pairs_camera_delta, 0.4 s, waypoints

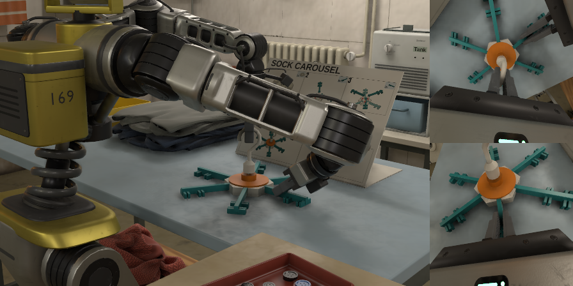R 150 107 1305, -57 48 66, 67 -19 72, 9. L 80 -14 1336, 0 96 27, -9 27 -96, 8. Base. Camera 1269, 0 -96 -26

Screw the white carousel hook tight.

R: position x=+0 y=+0 z=+0 rotation rx=+0.0 ry=+0.1 rz=+0.0 grip=-9 | L: position x=+0 y=+0 z=+0 rotation rx=+0.1 ry=+47.6 rz=+13.0 grip=-8 | base forward=+0 left=+0 turn_left=+0.0
